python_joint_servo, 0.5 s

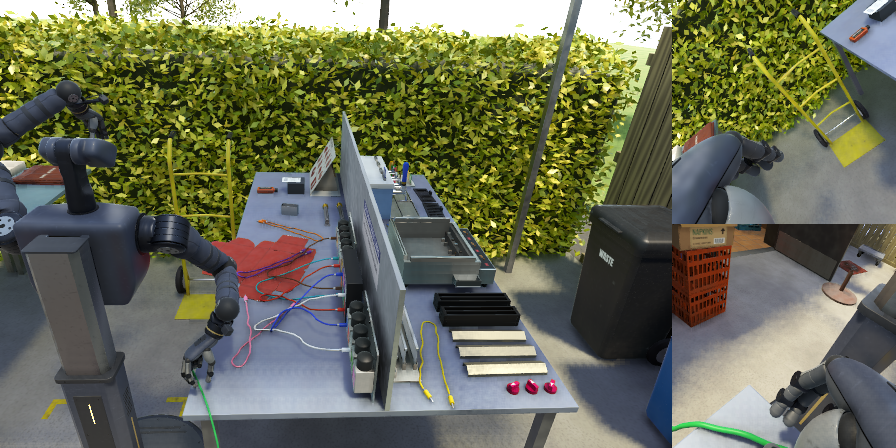R joints 42 17 146 135 -68 -79 86, -142 -323 61, -30 -11 -95, -34 94 0, 22, tips 15 28 124, 23 65 125, 6 65 125, -10 40 66, -22 39 59. L joints 129 33 -82 85 91 -99 52, 530 145 588, 0 0 -100, -100 0 0, 96, tips 15 12 123, 21 -106 124, 4 -106 125, -13 -107 122, -28 -104 102. Torso joints 760. Base. Camera -1119 -630 1081, 89 -7 -45, -6 -100 4
right.servo_j([0.726, 0.298, 2.553, 2.351, -1.191, -1.374, 1.504])
right.gripper.move(0.022)
right.move_thumb(0.015, 0.028, 0.124)
right.move_index(0.023, 0.065, 0.125)
right.move_middle(0.006, 0.065, 0.125)
right.move_ring(-0.010, 0.040, 0.066)
right.move_little(-0.022, 0.039, 0.059)
left.servo_j([2.248, 0.575, -1.433, 1.485, 1.585, -1.727, 0.913])
left.gripper.move(0.096)
left.move_thumb(0.015, 0.012, 0.123)
left.move_index(0.021, -0.106, 0.124)
left.move_middle(0.004, -0.106, 0.125)
left.move_ring(-0.013, -0.107, 0.122)
left.move_little(-0.028, -0.104, 0.102)
torso.move(0.760)
base.move(0.000, 0.000, 0.000)

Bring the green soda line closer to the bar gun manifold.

right.servo_j([0.725, 0.302, 2.553, 2.347, -1.194, -1.373, 1.506])
right.move_little(-0.021, 0.039, 0.060)
left.servo_j([2.248, 0.574, -1.433, 1.485, 1.584, -1.727, 0.914])
